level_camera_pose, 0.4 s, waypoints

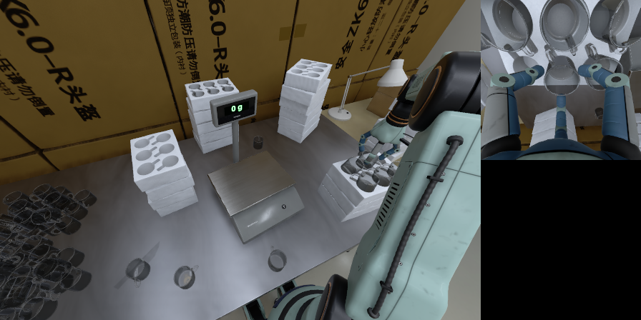R 491 479 471, 0 100 -1, -98 0 21, 61, tips 0 -38 146, 34 19 146, -33 20 146. Base. Head -22 47. Camera 1505, 0 73 68, 100 0 0
R623620368500600499402500521061t500500500i500500500m500500500 B500500500 E500500

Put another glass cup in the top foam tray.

R623618368500600499402500521061
